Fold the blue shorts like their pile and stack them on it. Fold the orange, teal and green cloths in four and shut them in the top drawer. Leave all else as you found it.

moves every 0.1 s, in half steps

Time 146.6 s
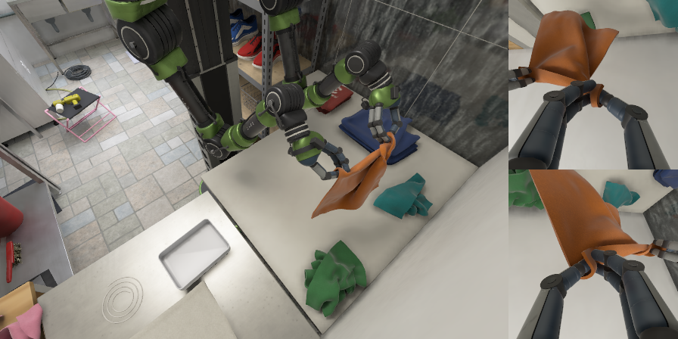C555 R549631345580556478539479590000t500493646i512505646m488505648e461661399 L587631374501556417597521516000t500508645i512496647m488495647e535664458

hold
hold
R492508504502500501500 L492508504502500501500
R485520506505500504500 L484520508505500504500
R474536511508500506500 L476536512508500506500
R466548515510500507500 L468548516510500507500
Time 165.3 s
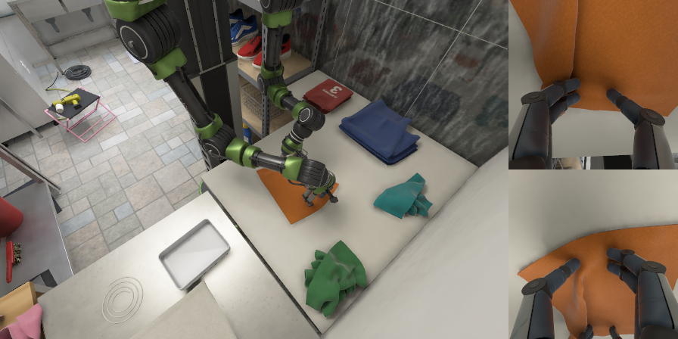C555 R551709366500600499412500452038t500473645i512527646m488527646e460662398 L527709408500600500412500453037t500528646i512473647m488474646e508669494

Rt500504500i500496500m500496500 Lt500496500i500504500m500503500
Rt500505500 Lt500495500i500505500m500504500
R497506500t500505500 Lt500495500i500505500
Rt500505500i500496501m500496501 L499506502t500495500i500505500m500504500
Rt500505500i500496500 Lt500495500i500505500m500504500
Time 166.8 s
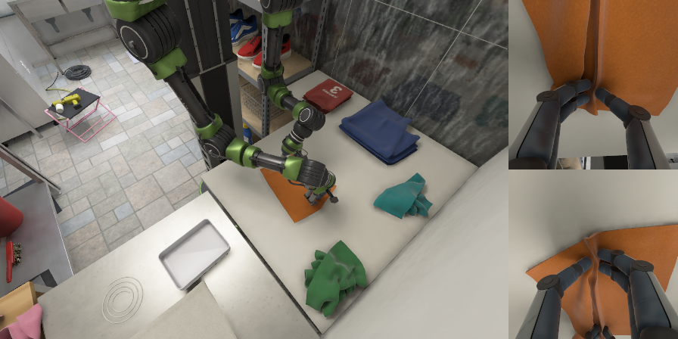C555 R551709366500600499412500452007t500490646i512514647m488514646e460662398 L528709408500600500412500453005t500511646i512489647m488488647e508669494

Rt500505500i500495500m500495500 Lt500495500i500507499m500505500
Rt500501500i500495500m500495500 Lt500500499i500504499m500506500
Rt500500499i500494500m500494500 Li500502499m500506500
Ri500494499m500494499 Lt500494498i500506498m500505498
Ri500493499m500493499 Lt500484493i500513494m500511494
Ri500493499m500499499 Lt500476488i500520491m500517491
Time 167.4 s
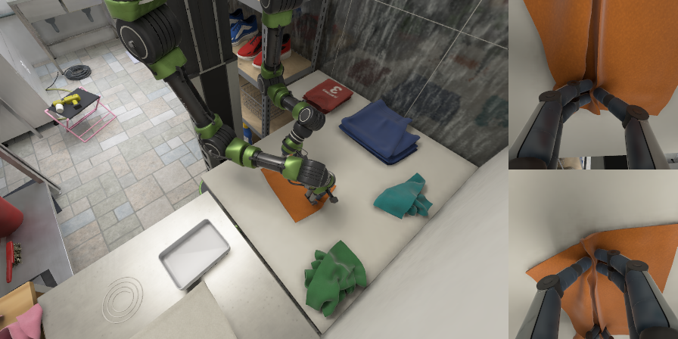C555 R551709366500600499412500452004t500489646i512510647m488510647e460662398 L528709408501600500412500453000t500508645i512491647m488491646e508670494

Rt500506498i500495498m500495498 Lt500475486i500522489m500519490
Rt500516493i500489495m500488495
Rt500524487i500482491m500481491
Rt500525485i500481490m500479490
Rt500523486m500480490
Rt500522487
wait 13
R499502502 L499502502
R499492502e500488500 L499492502e500488500
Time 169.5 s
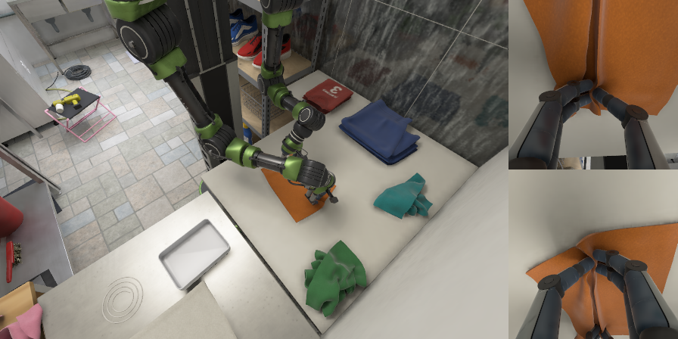C555 R551709366500600499412500452000t500493644i512508646m488509646e460662398 L528709408500600500412500453000t500507645i512491647m488492646e508669494

R499478502e500472500 L499478502e500472500
R499458502e500456500 L499460502e500456500
R498440503e501446498 L496442502e501446498
R498432503e501442498 L496432502e501442498
R496430502e501440498 L496430502e502442497
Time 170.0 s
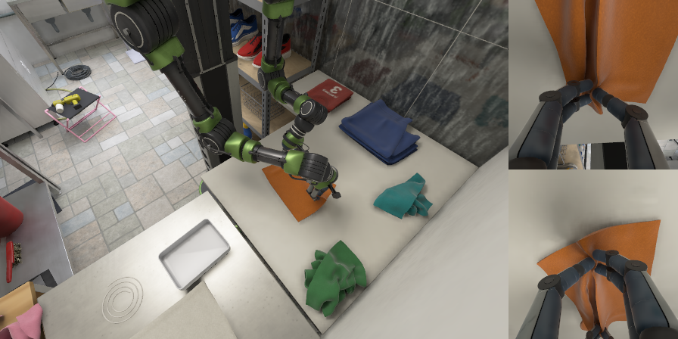C555 R551700366500600500412500452000t500493644i512507646m488508646e459654398 L527700409500600500412500453000t500507644i512491647m488492646e508662494

R497436500e502440497 L499436502e502442497
R498440499e502440497 L500440500e501442498
R500442500e501440498 L500442500e501442498
R499440502e501440498 L498440499e501442498
R499442502e501440498 L497442500e501442498
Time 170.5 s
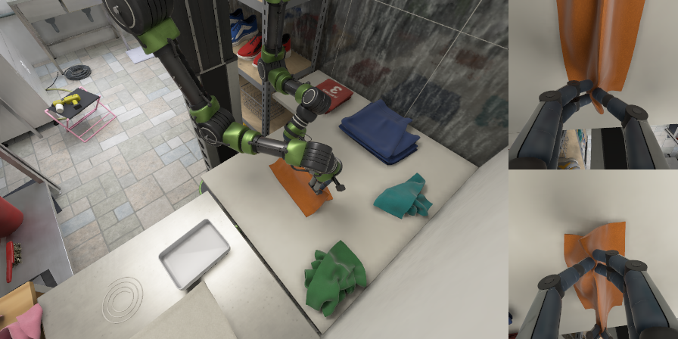C555 R551688366500600500412500452000t500493644i512507646m488508646e459643398 L528688408500600500412500453000t500507644i512491647m488492646e508650494

R499440502e501440498 L497440500e501442498
R497442500e501440498 L499442502e500442500
R497442500e501440498 L499442502e500442500
R497448500e501440498 L499448502e500442500
R499460502e500446500 L497460500e499446502
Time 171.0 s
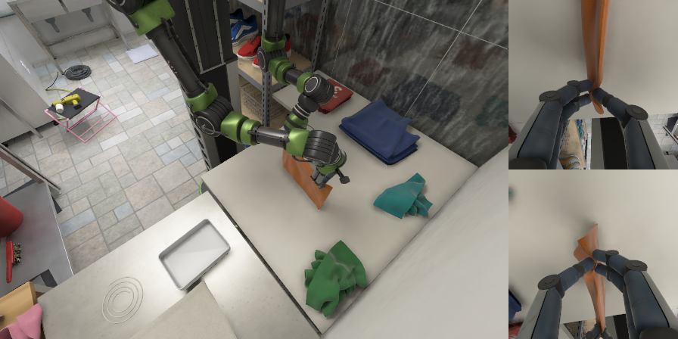C555 R551677366500600500412500452000t500493644i512507646m488508646e459631398 L528677408500600500412500453000t500507644i512491647m488492646e508639494

R499476502
hold
L498496503
hold
hold
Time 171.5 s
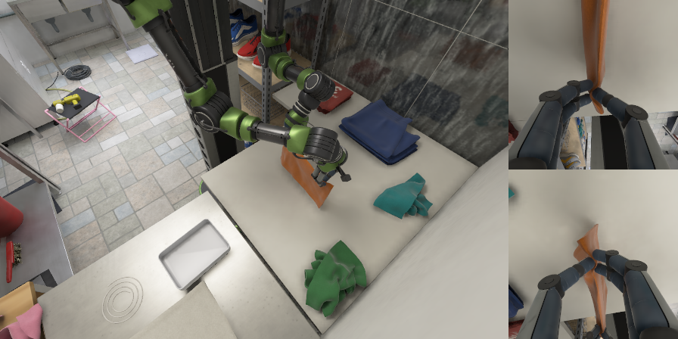C555 R551675366500600500412500452000t500493644i512507646m488508646e459627398 L528675409500600500412500453000t500507644i512491647m488492646e508634495

hold
hold
hold
hold
hold
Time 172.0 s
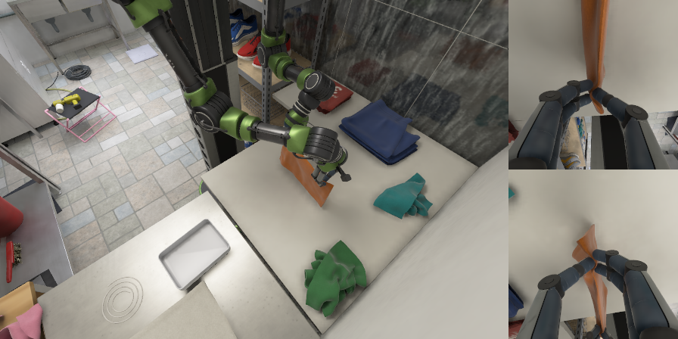C555 R551675366500600500412500452000t500493644i512507646m488508646e459627398 L528675409500600500412500453000t500507644i512491647m488492646e508634495

hold
hold
hold
hold
hold
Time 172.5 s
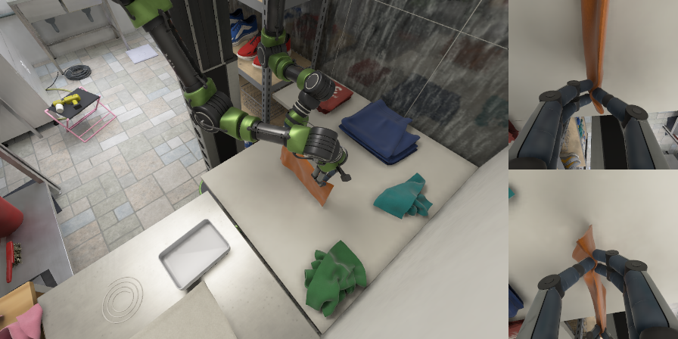C555 R551675366500600500412500452000t500493644i512507646m488508646e459627398 L528675409500600500412500453000t500507644i512491647m488492646e508634495

hold
hold
hold
hold
hold
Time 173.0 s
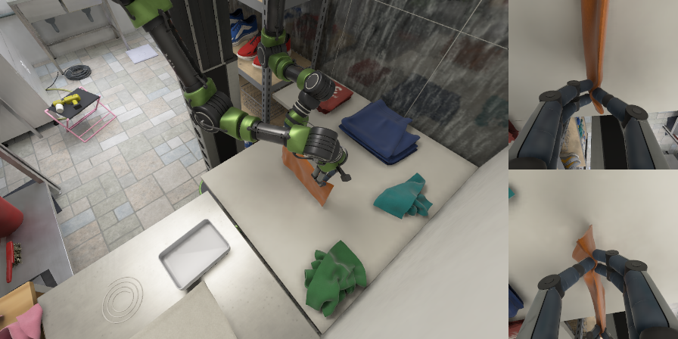C555 R551675366500600500412500452000t500493644i512507646m488508646e459627398 L528675409500600500412500453000t500507644i512491647m488492646e508634495

hold
hold
hold
hold
hold
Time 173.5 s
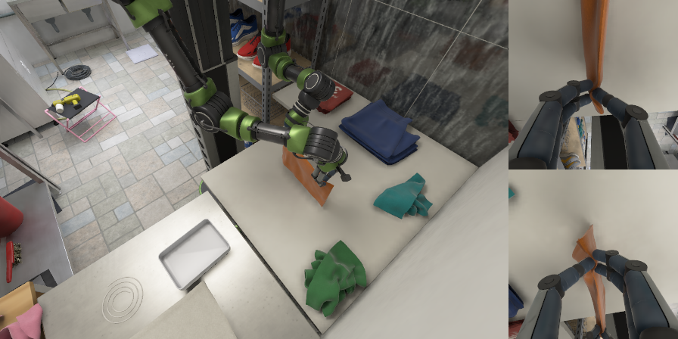C555 R551675366500600500412500452000t500493644i512507646m488508646e459627398 L528675409500600500412500453000t500507644i512491647m488492646e508634495

hold
hold
hold
R498498493501504498500 L507498498501504498500
R496498485502510494500 L515500494502510494500
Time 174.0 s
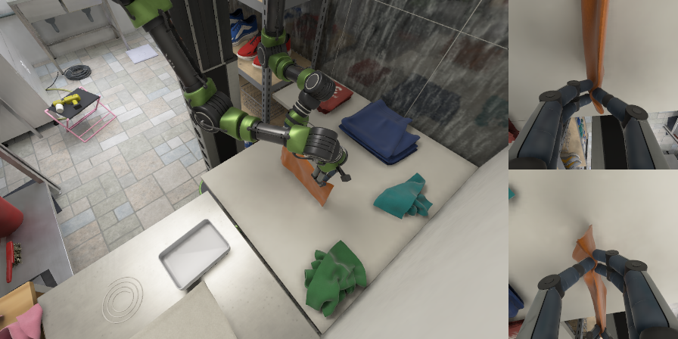C555 R551675365500600500412500453000t500493644i512507646m488508646e459627398 L528675408500600500412500453000t500507644i512491647m488492646e508634494

R493500472504518491500 L528500486503518490500
R491502466505526486500 L536502482504524488500
R487504463506530485500 L539504481505528486500
R485506464505532484500 L537506483506530485500
R481508466505532484500 L532508484506532482500
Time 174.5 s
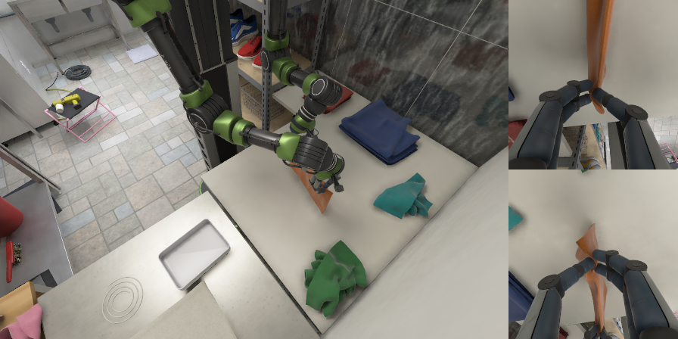C555 R550676359510599503405510470000t500493644i512507646m488508646e455628398 L536676405509600502405509469000t500507644i512491647m488492646e511635487

R477508471505532484500 L526510485506532482500
R473510475504530481500 L520512487504532481500
R471514481503528480500 L516514489505530479500
R466518485502528477500 L510518490502528477500
R464524488501526476500 L507524490503526475500
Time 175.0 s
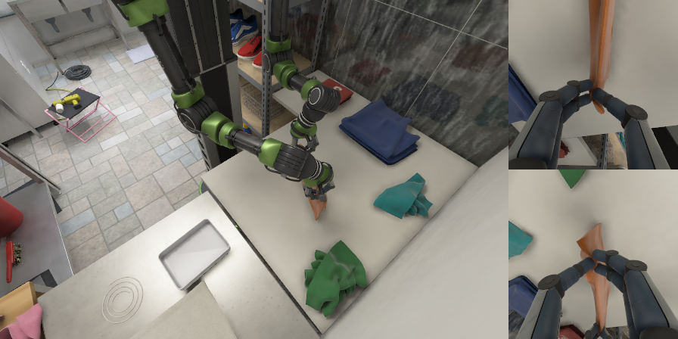C555 R545679354523597502403523489000t500493644i512507646m488508646e446632401 L540679402523597502403524489000t500506644i512491647m488492646e514635483

R462528491502526474500 L505528494502526474500
R459532492502526474500 L501532496502524474500
R456534495501520476500 L496534499501520476500
R454536496499514474500 L487536500501514476500
R450540498498508476500 L472538501498508476500
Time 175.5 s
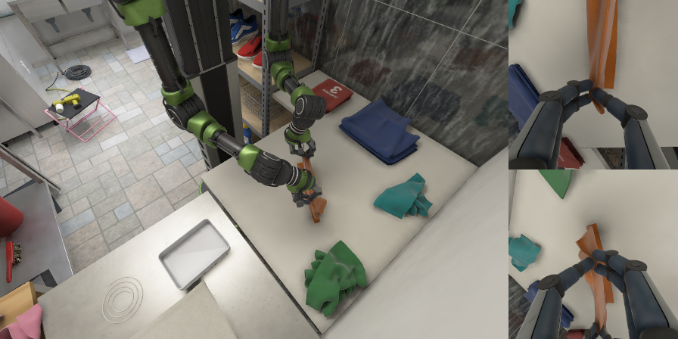C555 R537685352540592499408540503000t500493644i512507646m488507646e434634409 L540686401540592499408540503000t500506644i512491647m488492646e513635484

R446542500498504476500 L456542502498504476500
R442544504499502477500 L442544504499500477500
R439546505499500477500 L434544506499500477500t500478487
R438544506499500477500 L430544503498500479500
R439542505498500479500 L431542506498500479500
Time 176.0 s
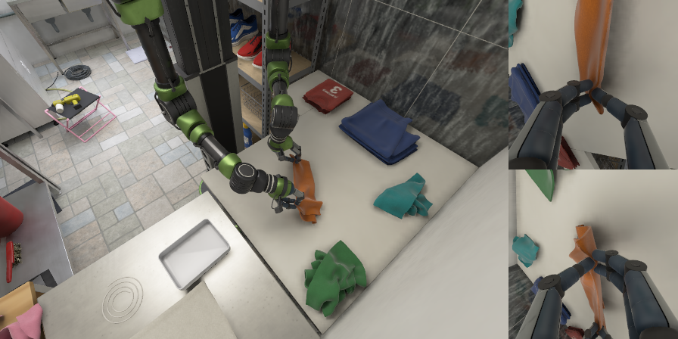C555 R526694353553584498416553503000t500493644i512507646m488507646e426635416 L529694401554584499416554503000t500506644i512491647m488492646e513635488

R439538505499500482500 L434540506499500482500
R439538505499500484500 L436538505499500484500
R440534503498500486500 L438536504500500487500
R439534505500500487500 L438534504498500489500
R439532505500500487500 L438532504498500489500
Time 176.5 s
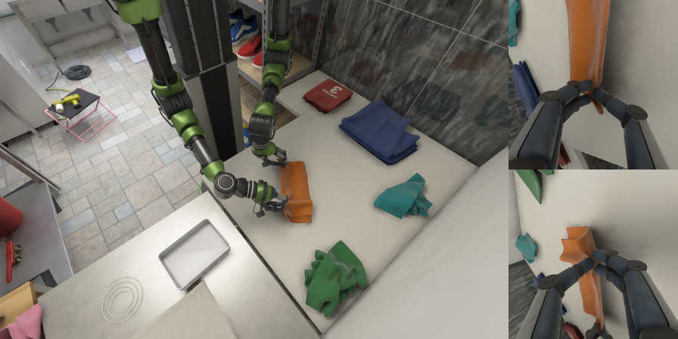C555 R515701353562578498422562503000t500493644i512507646m488507645e422635421 L517701402563578498422563503000t500506644i512491647m488492646e514635486

R439532505498500489500 L438530504498502489500
R446526505498500489500 L445526504499502492500
R458518503 L456520505500500493500
R472510504 L472512504
R486504502
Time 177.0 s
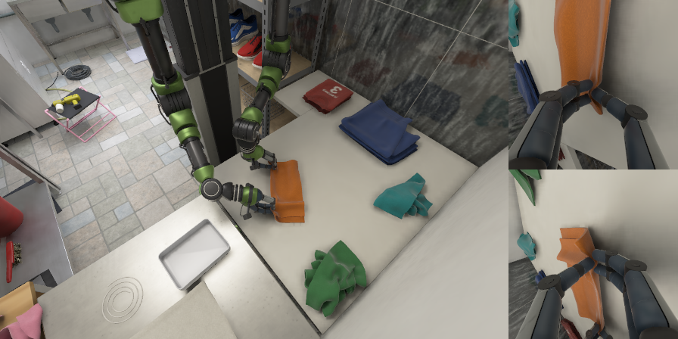C555 R506705354567575497425567502000t500493644i512507646m488507645e422635424 L508706402567574498426567503000t500506644i512491647m488492646e513635482

hold
hold
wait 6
Rt500518490i500486493m500486493 Lt500482489i500518491m500515493
R499500502t500503497i500499498m500499498 Lt500497496i500504496m500502497
Rt500486501i500514501m500514501 Lt500515501i500489499m500488500
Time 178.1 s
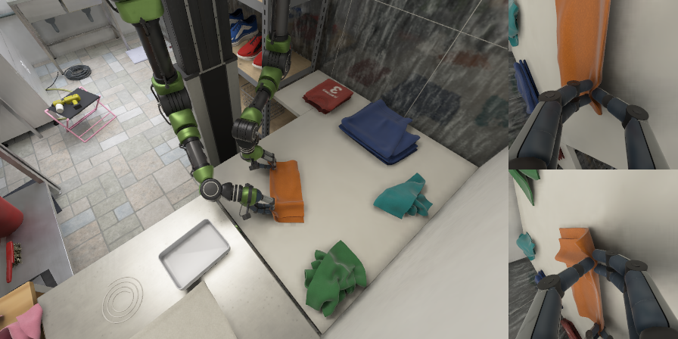C555 R505706354566575498425566503000t500493643i512508645m488508645e422635424 L507706402567574498426567503000t500507643i512490646m488491645e513635482

Rt500480502i500519501m500519501 Lt500521502i500483500m500482501
Rt500478502i500520501m500520501 Lt500522502i500482500m500482501
Rt500488501i500511500m500511500 Lt500512501i500489501m500490501
Rt500496500i500504500m500504500 Lt500504500i500496500
hold
Rt500501500i500499500m500499500
R498498503 Lt500500501
R496496502 L499498502
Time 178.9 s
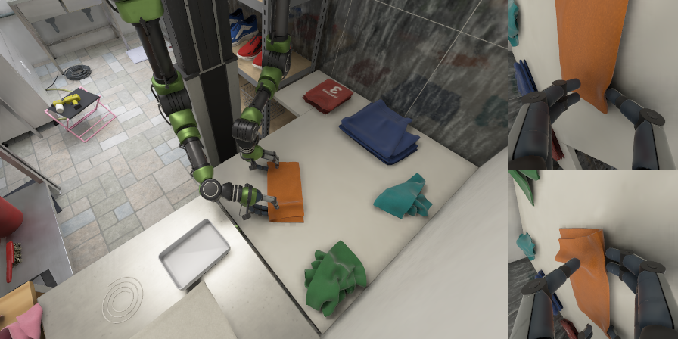C555 R505706354566575498425566503037t500473645i512526646m488526646e422635424 L507706402567574498426567503036t500527645i512474647m488474646e513635482

L496496502
R493496502 L494496501
R493496502 L493496502
R488492503 L486492502499500502500
R479488502 L478488503
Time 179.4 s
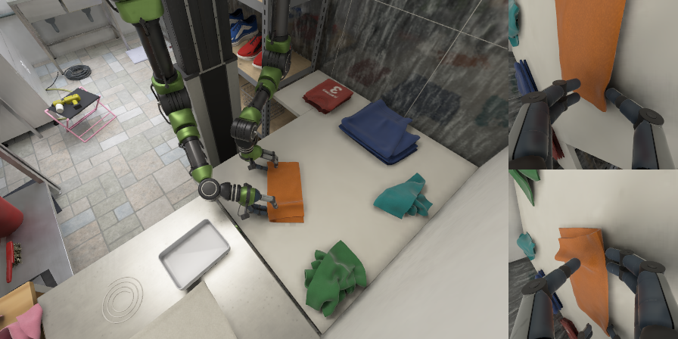C555 R504705354566575498425566503037t500473645i512526646m488526646e421635424 L506705402567574498426567503037t500527646i512474647m488474646e513635482

R469482502500500503500 L465484507499500504500
R458476499 L455478507
R456472499501500506500 L452474507499500504500
R456470499 L460470507499498504500
R463470503500500507500 L472468507497492510500
